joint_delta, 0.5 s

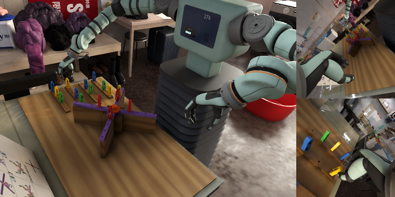R joints 31 75 -59 78 75 -25 28, 471 -496 92, 0 0 -100, 100 -1 0, 14, tips 13 21 104, 13 58 105, 6 37 62. L joints 38 87 -33 103 142 -79 -28, 417 336 341, 0 -1 -100, -34 94 -1, 31, tips 12 -18 104, 18 -61 105, 4 -62 105. Torso joints 359. Base. Camera 831 577 703, -56 -62 -55, -78 62 9

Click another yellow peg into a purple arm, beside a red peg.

R495471494464496520477493t500504500i500493500m500499500 Lt500500500i500501500m500500500 B500500500
